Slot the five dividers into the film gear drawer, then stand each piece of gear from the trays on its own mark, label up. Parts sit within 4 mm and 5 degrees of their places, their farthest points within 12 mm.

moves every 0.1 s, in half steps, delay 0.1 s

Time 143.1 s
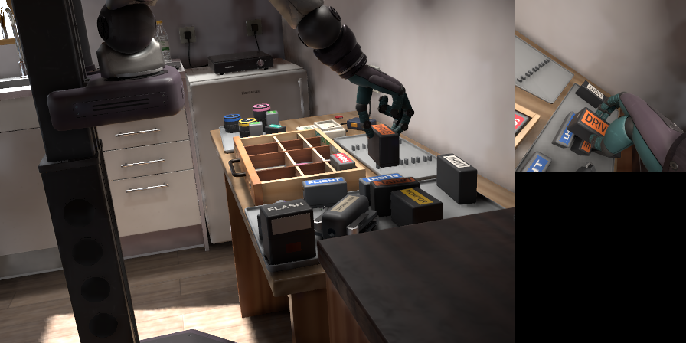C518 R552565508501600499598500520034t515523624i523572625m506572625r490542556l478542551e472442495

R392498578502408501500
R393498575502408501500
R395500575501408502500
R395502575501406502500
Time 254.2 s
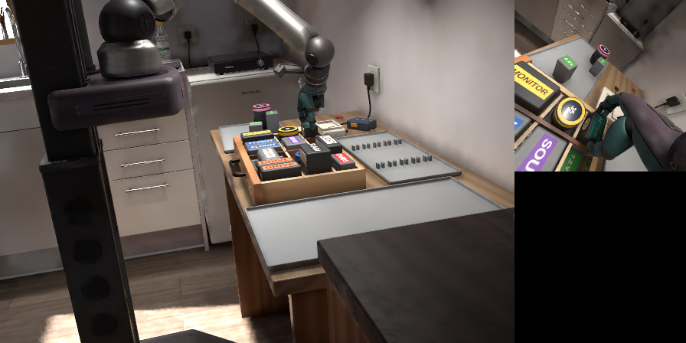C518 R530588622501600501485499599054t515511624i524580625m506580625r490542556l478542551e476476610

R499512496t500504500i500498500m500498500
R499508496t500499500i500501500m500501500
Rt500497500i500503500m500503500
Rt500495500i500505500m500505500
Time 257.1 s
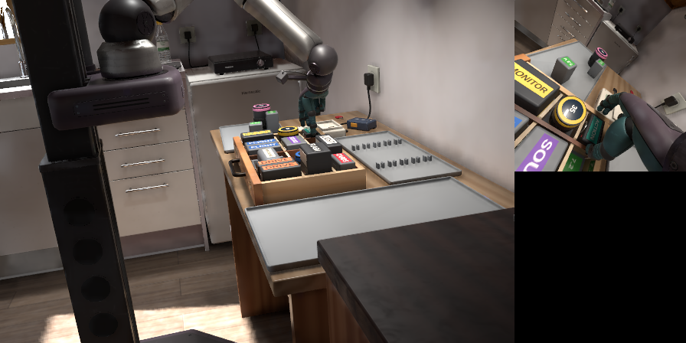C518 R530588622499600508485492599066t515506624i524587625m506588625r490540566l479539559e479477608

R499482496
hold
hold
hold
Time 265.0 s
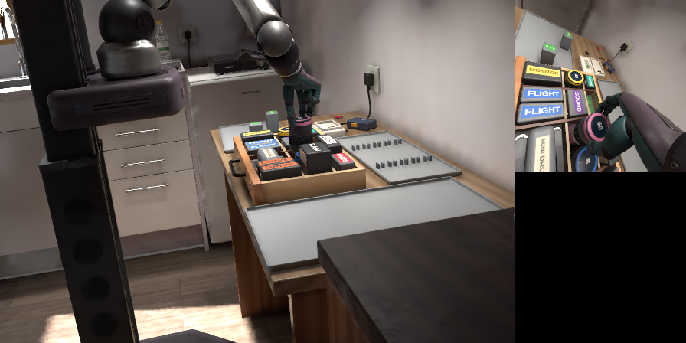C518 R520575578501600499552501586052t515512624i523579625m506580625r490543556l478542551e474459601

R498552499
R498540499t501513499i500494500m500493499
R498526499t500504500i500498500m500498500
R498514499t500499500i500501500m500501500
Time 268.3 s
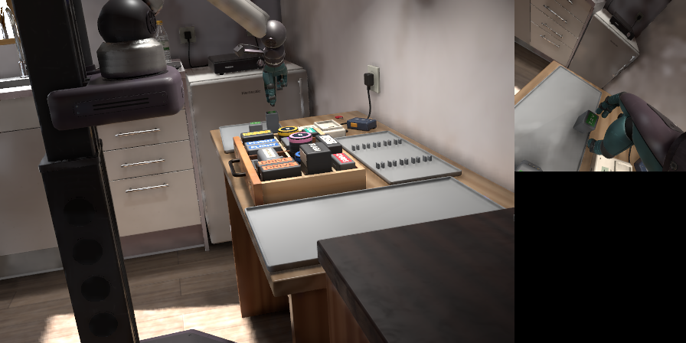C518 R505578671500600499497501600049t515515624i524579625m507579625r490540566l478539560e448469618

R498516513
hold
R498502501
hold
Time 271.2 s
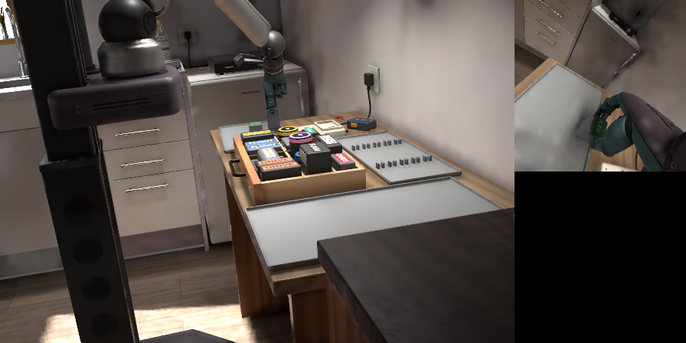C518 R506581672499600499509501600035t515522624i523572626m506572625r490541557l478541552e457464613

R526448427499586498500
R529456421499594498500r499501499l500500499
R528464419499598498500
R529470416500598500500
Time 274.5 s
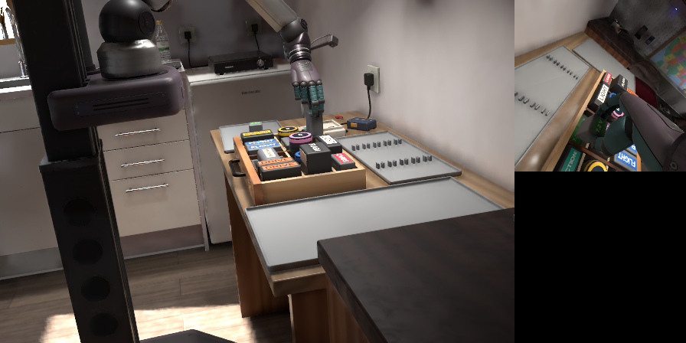C518 R532575605501600500514500401035t515522624i523572626m506572625r490542556l478542551e470460605

R499554502
R498546501500500500500t501512498i500493499m500495499r500501500
R498530501t500504500i500498500m500498500r500501500
R498518499t500499500i500501500m500501500r500499500
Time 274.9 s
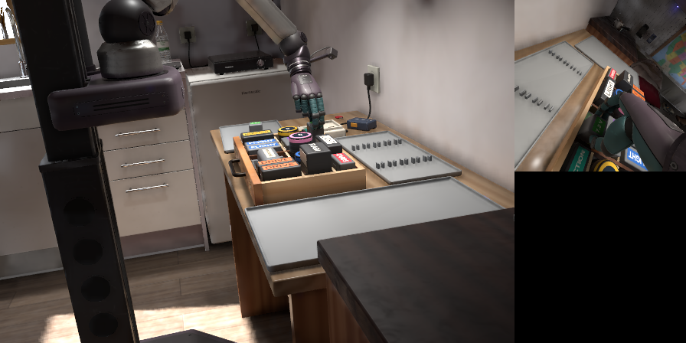C518 R533584606502600499514499401035t515522624i523572626m506572625r490542556l478542551e472466607

Rt500497500i500503500m500503500r500499500
Rt500496500i500505500m500504500
hold
Rr500499502l500499502
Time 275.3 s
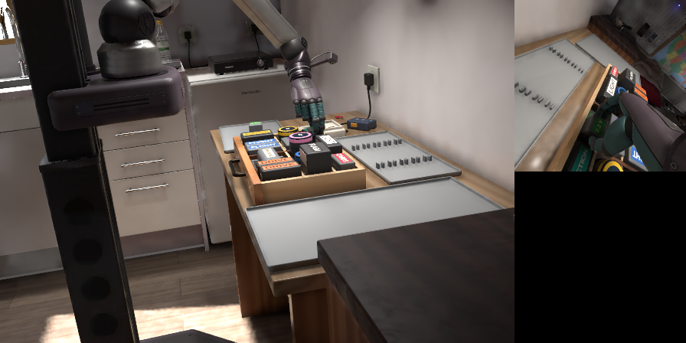C518 R532586606502600499514499401043t514518624i523576626m506576625r490542556l478542551e473468608

Rm500501500r500499503l500499503
Rr500499507l501498506
R499496498r500499506l501500504
R498482499l501500502
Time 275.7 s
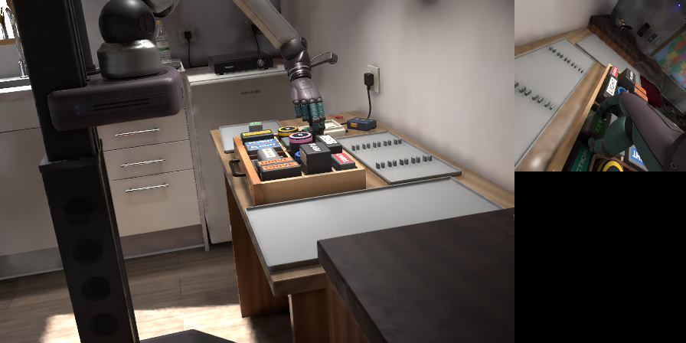C518 R532586606502600499514499401045t514516624i523577626m506577625r490540561l478540555e473468608

R491466505t501499500i500501500m500502500r500500502l500500502
R468452524500502500500r500500502
R439448549500506500500m500501500r500500502
R410454577501510502500r500500502l500500502
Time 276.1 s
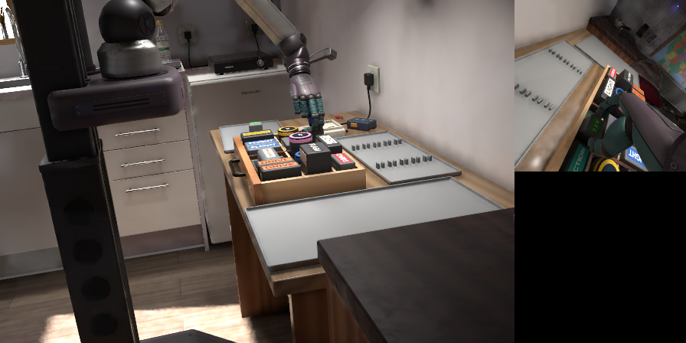C518 R530582608502600499514499401047t515516625i523578626m506579626r490540565l478540558e469464607

R387464592501512502500
R378472601501512502500
R372480605501512502500l501499501
R374490604501512502500
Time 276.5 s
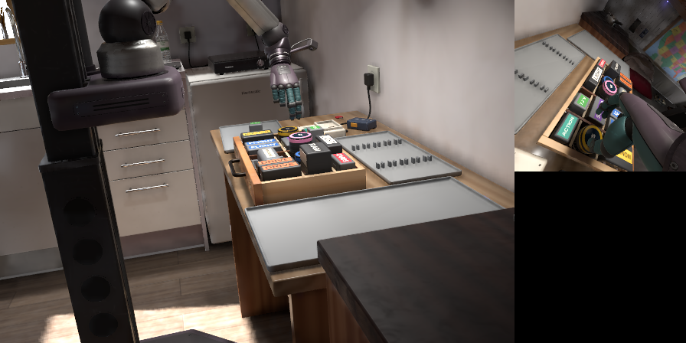C518 R517577620502600499509499400047t515516624i523578626m506578626r490540566l478540559e462462610

R381498598501512502500
R399510582501510502500
R423518563501508502500
R449524538
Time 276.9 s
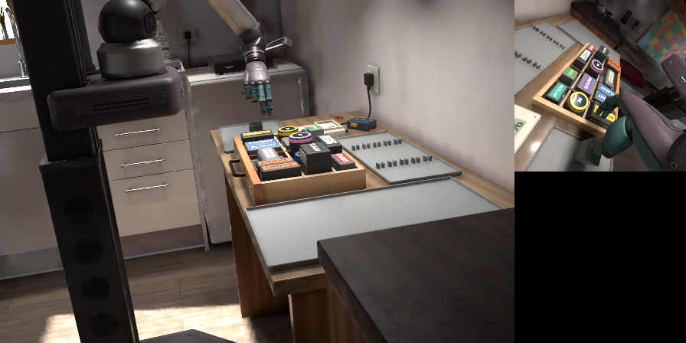C518 R498576635501600499502499400047t515516624i523578626m506578626r490540566l479539560e453464614

R471524521
R484518509501502502500
hold
hold
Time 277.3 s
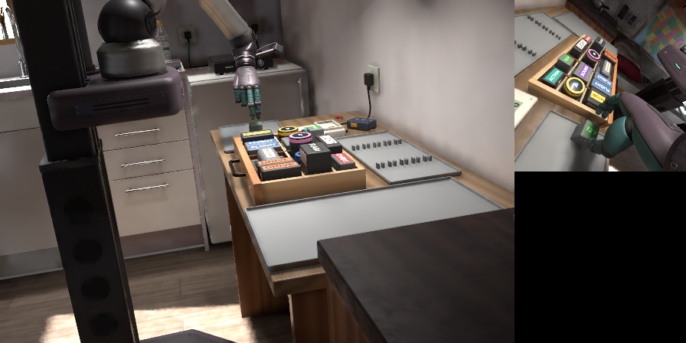C518 R492580641500600499500499400047t515516624i523578626m506578626r490540566l479539560e452468617

hold
hold
R498512501
R497526505
R497538505
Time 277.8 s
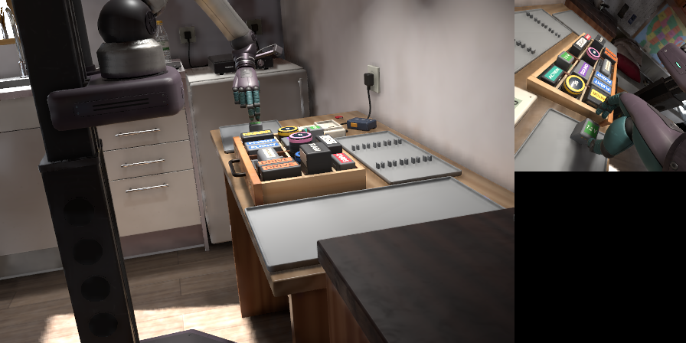C518 R492581641500600499500499400047t515516624i523578626m506578626r490540566l479539560e452469617

R499540502t500505500i500494500m500495500
R498532501
R499520498t500505500i500494500m500495500
Rt500504500i500499500m500495500
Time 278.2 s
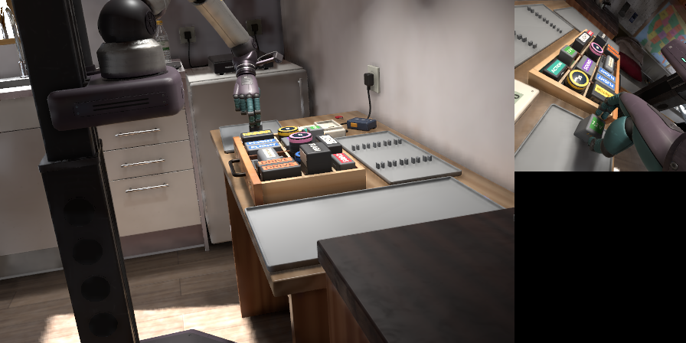C518 R491587642500600499500499400039t515519625i524573626m506574626r490540566l479539560e453474619

Rt500504500m500495500
Rt500501500i500497500m500499500
Rt500507499i500494499m500497499r500500499l500500499
Rt501513497i499492498m500494497r500500497l500500497
Rt501516496i499491498m500492497l501500497
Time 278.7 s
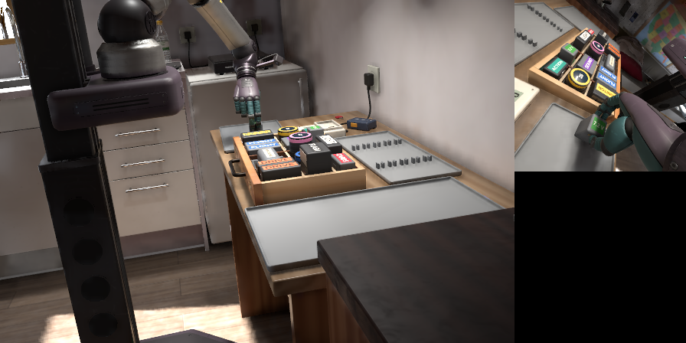C518 R492587642500600499500499400035t515521625i524571626m506572625r490540565l479539559e453474619

R498498499i499492498m500493498r500500497
R497484497t501516496i499491498m500492498r500500497l501501497
R499468496500498500500
R507438489500492500500r500500497e496454480
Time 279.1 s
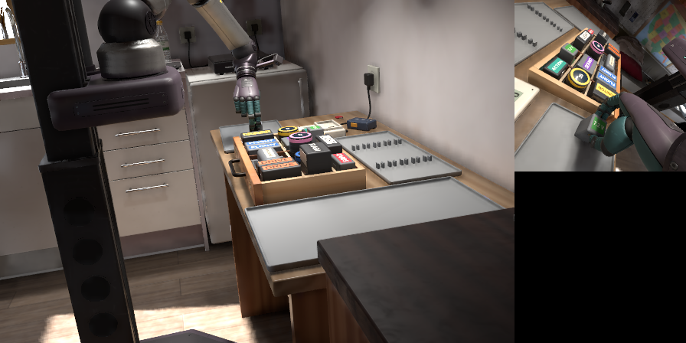C518 R491586642500600499500499400034t515522624i523571625m506571625r490540561l479540555e452473619

R517414478500480500500r500500497l500500498e493430469
R534400459500460500500
R551400439500440500500r500501497l500500498
R565416424500422500500
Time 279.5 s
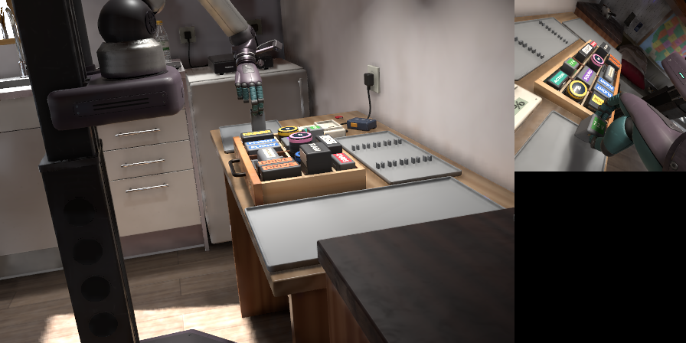C518 R496573637500600499516500401034t515522624i523571625m506571625r490540559l479540553e451460613

R571436416500414500500
R574454411500410500500r500501499l500501499
R576468411499408498500
R576474411499408498500
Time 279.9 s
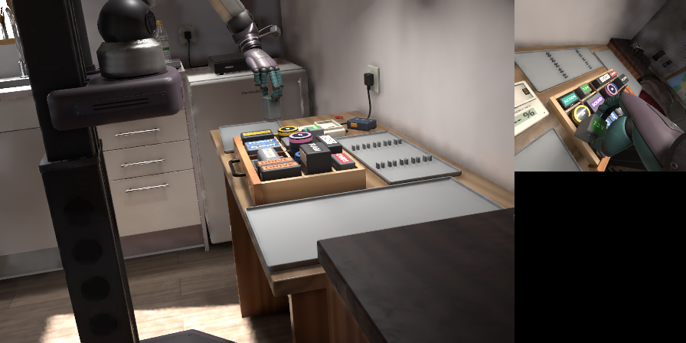C518 R506565626500600500554500416034t515522624i523571625m506571625r490541557l479540552e449450605

R574478411499408498500r499501499l500501499
R574480411500408500500
R576484411500408500500
R574488411499408498500
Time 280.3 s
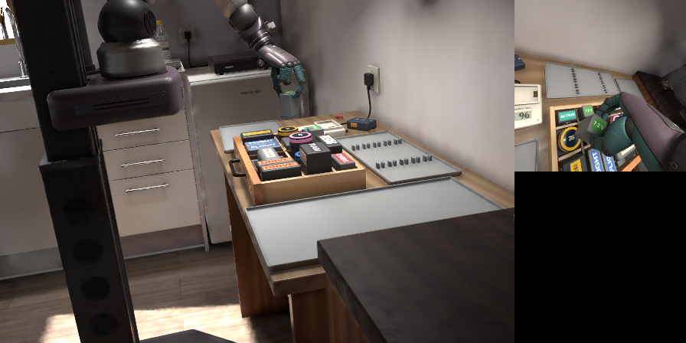C518 R520562612500600500590500456034t515522624i523571625m506571625r490542556l478542551e449439594

R572494412499410498500
R562506419500418500500
R552514428499430502500e475578591
R535520448498448501500e477592599
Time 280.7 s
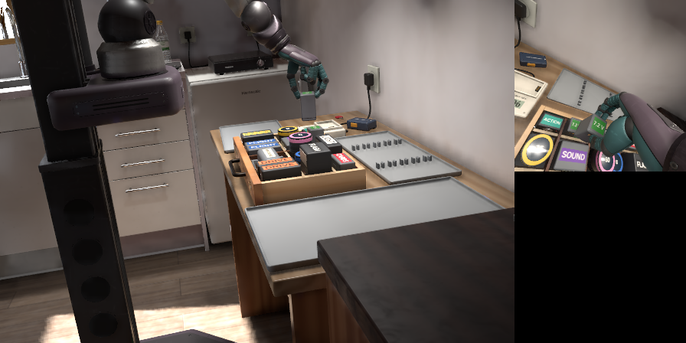C518 R530563599500600499600500499034t515522624i523571625m506571625r490542556l478542551e448442598

R524520468500466500500e487586583
R514514483501482498500e495560554
R508508491e498534530
Re499514511
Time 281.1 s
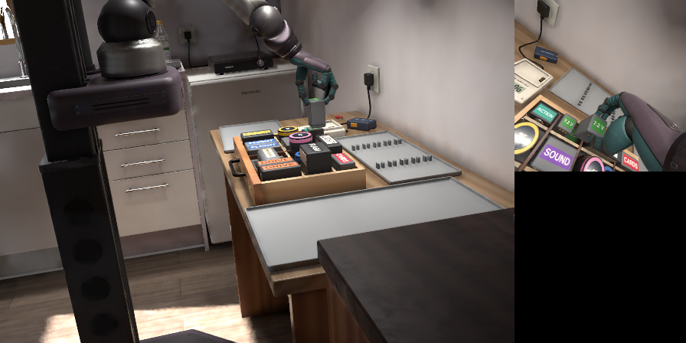C518 R533566595500600499599500514034t515522624i523571625m506571625r490542556l478542551e447452608

R499500496
hold
hold
hold
Rt502516497r500501500
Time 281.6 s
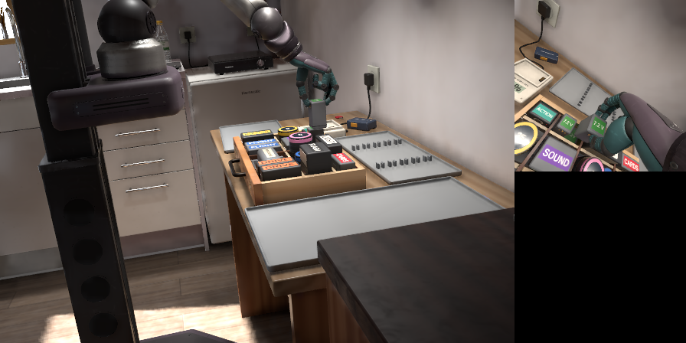C518 R533566595501600499599499514034t515522624i523571625m506571625r490542556l478542551e446453609

R499500498
R498510499500502500500
R496522499498504499500
R496540499
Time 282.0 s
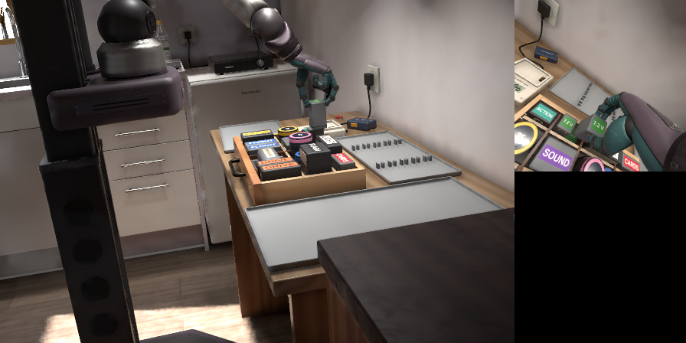C518 R533567595501600499599499514034t516522624i523571625m506571625r490543556l478542551e446454610

R498552499
R498560499500502500500
R499564498e503584545
R499564498
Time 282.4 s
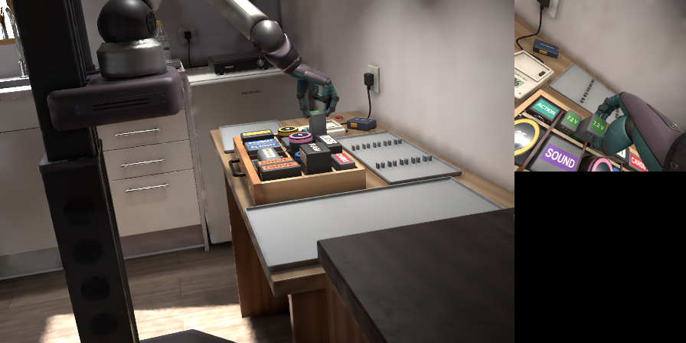C518 R533576595501600498599499512034t516522624i523571625m506571625r490543556l478542551e447465616

R499560498
R499550498
R499538498t501513498i500493499m500494499
R499524498t500504500i500498500m500498500
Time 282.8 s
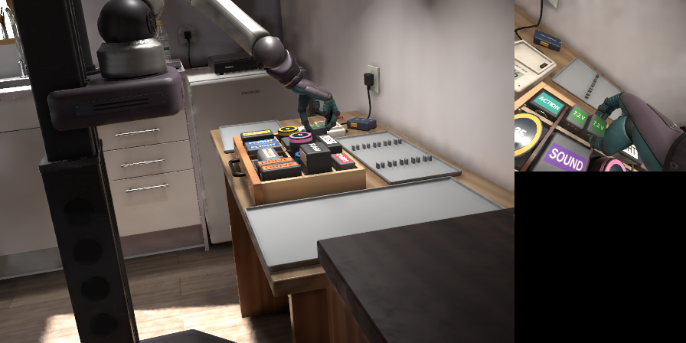C518 R533584595501600498599499512034t516522624i524571625m506571625r490543556l478542551e447475621

R499514498t500499500i500501500m500501500
Rt500497500i499503500m500503500
Rt500496500i500505500m500505500
Ri500504500
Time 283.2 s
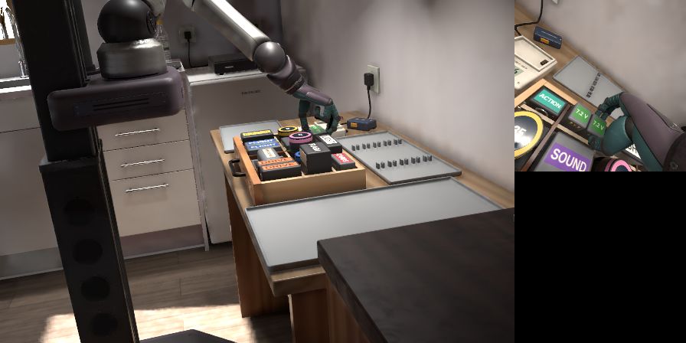C518 R534586595501600498599499512040t516519625i523574626m507574626r490543556l478542551e448477621

Rr500499502l500499502
Rr500497504l500499503
Rr500498506l501497504
R499496498r500499504l501499505
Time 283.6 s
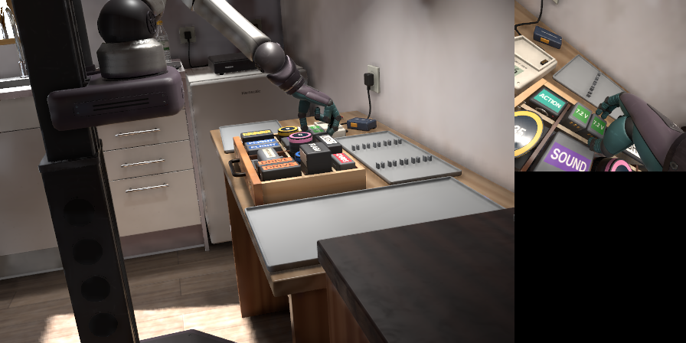C518 R533586595501600498599499512045t516517625i524576626m507577626r490540560l478540554e448477621

R497484497
R489466493500504500500t499496500i500505500m500505500r500500502l500500503
R470442482500514500500t499484500i500517500m500517500r500500502e472430475
R445424468502526499500t500477500i500523500m500523500r500500502l500500502
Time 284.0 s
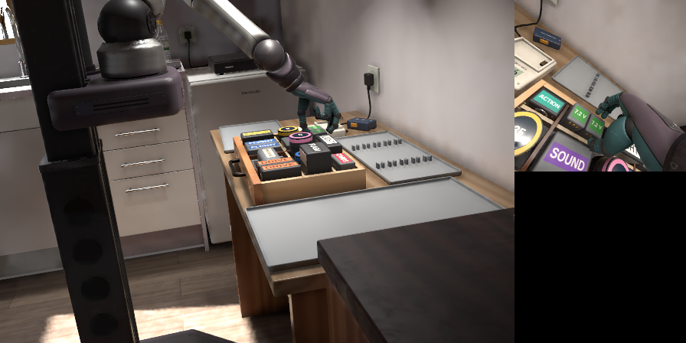C518 R533584595501600498599499511049t515515625i524579626m507579626r490540563l478539558e447475621

R417416452500538500500t500481499m500518499r500500502
R396414437500548500500r500500502
R381418429501554502500
R373422425501558502500r500500501
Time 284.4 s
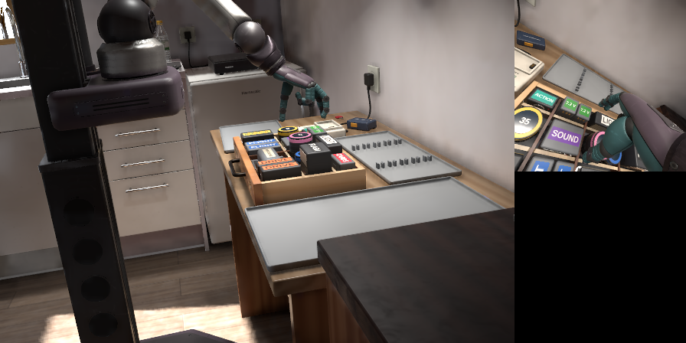C518 R519570587501600499599499488092t515493624i524600626m507600625r490540565l478539559e436453610

R367428423501560502500
R366432421501562502500
R364438419501562502500e425396353
R364444419501564502500e443404337
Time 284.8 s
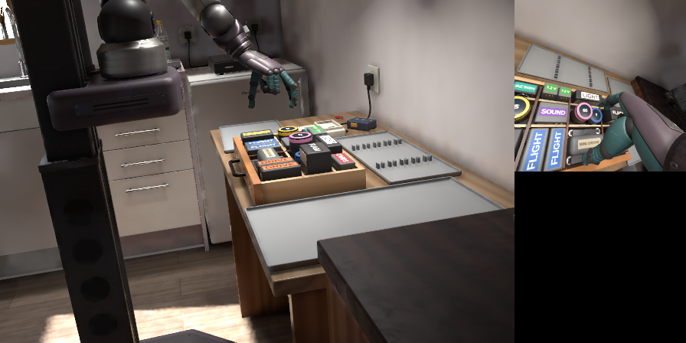C518 R499559576501600500590499457092t515493624i524600626m507600625r490540566l478539559e422435591

R368454422499560502500e477412330
R381464429499556502500e511426334
R408482442498544501500e527450379
R436498459500532500500e527474436
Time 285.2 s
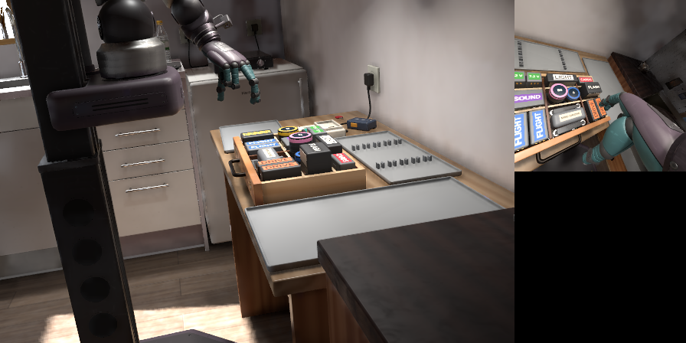C518 R482553566500600500576500435092t515493624i524600626m507600625r490540566l478539559e419425572

R464506477e517492478
hold
hold
hold
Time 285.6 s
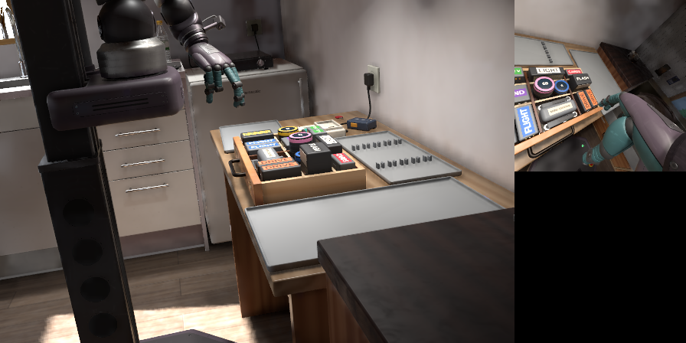C518 R476553563500600500568500427092t515493624i524600626m507600625r490540566l478539559e422422564

hold
hold
hold
hold
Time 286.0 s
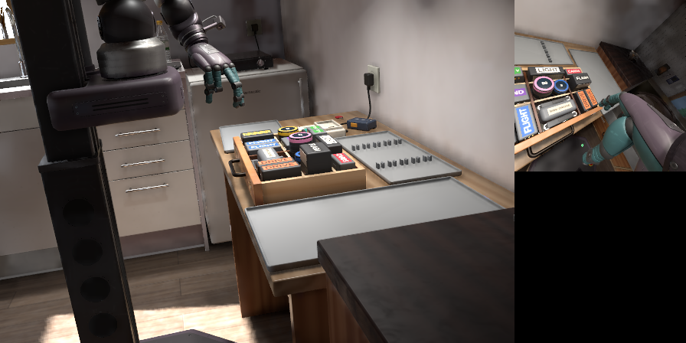C518 R476553563500600500568500427092t515493624i524600626m507600625r490540566l478539559e422422564

hold
hold
hold
hold
